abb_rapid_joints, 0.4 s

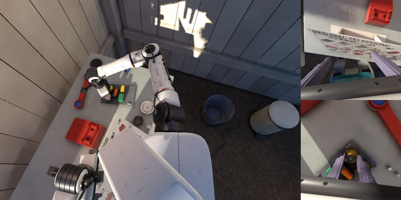R joints 39 77 -55 96 -102 76 164, 397 -474 41, 0 0 -100, 55 -84 0, 37. L joints 111 8 -82 106 -67 94 -80, 302 -33 318, 0 0 -100, 0 -100 0, 128. Torso joints 389. Base. Camera 103 -60 1058, 2 -36 -93, -100 -3 -1
T_ROB_R: MoveAbsJ [39.0,77.0,-54.8,95.8,-101.9,76.2,163.8], vmax, fine, tool0;
T_ROB_R: g_MoveTo 37.5;
T_ROB_L: MoveAbsJ [111.3,8.1,-82.4,106.1,-66.8,93.8,-79.8], vmax, fine, tool0;
T_ROB_L: g_MoveTo 128.0;
Set_torso [389.5];
Set_base [0.0,0.0,0.0];

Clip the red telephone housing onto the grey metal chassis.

T_ROB_R: MoveAbsJ [42.2,77.6,-53.2,99.6,-100.9,81.4,157.8], vmax, fine, tool0;
T_ROB_R: g_MoveTo 77.5;
